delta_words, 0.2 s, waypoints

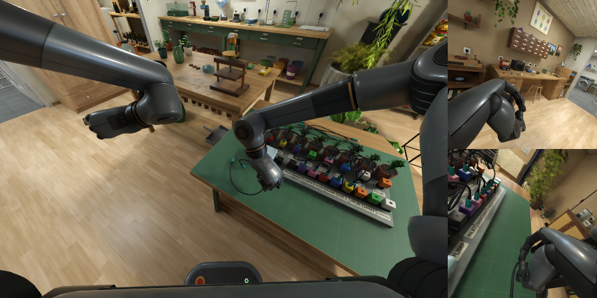R 148 469 265, 0 100 2, 62 1 -78, 0, tips 18 37 107, 24 51 109, 6 45 63, -14 43 57. L -336 265 347, -62 55 55, 72 13 68, 0, tips 14 -42 106, 24 -51 108, 6 -44 70, -13 -41 62. Base. Head -1 47. Camera 528, 0 74 68, 100 0 0

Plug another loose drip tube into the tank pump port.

R right 6 down 29 near 4 tipnear 1t502513493i499488492m500500501r500500500 L right 0t507476482i499521480m500500497r500499498 B500500500
